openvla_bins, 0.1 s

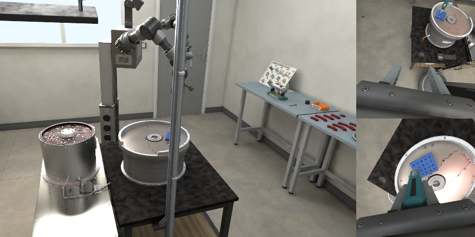R -2 -78 1696, -6 92 39, -30 36 -88, 34. L 69 -428 2223, 6 96 -28, -98 1 -18, 60. Base. Camera 1711, 6 -92 -39

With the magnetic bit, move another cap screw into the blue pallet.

128 129 126 128 128 128 0 128 128 128 128 128 128 138 128 128 128
